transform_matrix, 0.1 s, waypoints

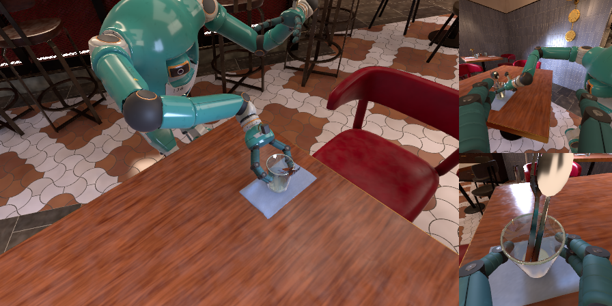R 654 -200 73, 78 -38 -50, -44 -90 -1, 65, tips 0 -43 145, 12 39 147, -12 39 147. L 447 173 291, -7 -99 -7, -100 7 -1, 126, tips 0 75 145, 12 -74 147, -12 -74 147. Camera 819 -637 659, -41 54 -74, 83 55 -7
right matrix: 0.449 -0.440 0.778 0.654 -0.225 -0.898 -0.378 -0.200 0.865 -0.006 -0.502 0.073; gripper: 0.065; thumb: 0.000 -0.043 0.145; index: 0.012 0.039 0.147; middle: -0.012 0.039 0.147
left matrix: -0.014 -0.997 -0.072 0.447 -0.069 0.073 -0.995 0.173 0.998 -0.009 -0.070 0.291; gripper: 0.126; thumb: 0.000 0.075 0.145; index: 0.012 -0.074 0.147; middle: -0.012 -0.074 0.147

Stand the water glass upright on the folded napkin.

right matrix: 0.449 -0.439 0.778 0.654 -0.225 -0.898 -0.377 -0.200 0.865 -0.006 -0.503 0.072; gripper: 0.068; thumb: 0.000 -0.046 0.145; index: 0.012 0.041 0.147; middle: -0.012 0.041 0.147
left matrix: -0.014 -0.997 -0.072 0.447 -0.069 0.073 -0.995 0.173 0.998 -0.008 -0.070 0.291
